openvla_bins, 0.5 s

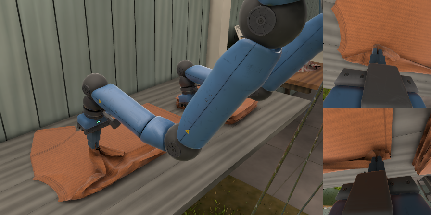R 140 53 1311, 19 95 25, 69 -31 65, 4. L -229 121 1018, -15 83 54, 69 -31 65, 3. Base. Camera 652, 0 -91 -42

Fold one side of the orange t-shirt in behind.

118 132 141 114 134 116 16 103 150 165 114 134 116 8 128 128 128
